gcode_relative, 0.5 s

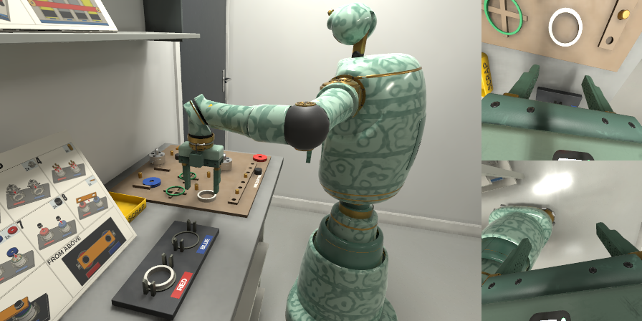R 286 -295 767, 0 -1 -100, 28 -96 0, 110. L 361 507 932, 0 1 -100, -97 -26 0, 73. Base. Camera -87 1119 1331, 43 -81 -39, -88 -48 3

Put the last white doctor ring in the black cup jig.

T2 G91 G1 X17.4 Y-53.1 Z-26.4 A0.1 B0.2 C-0.4 S72.9
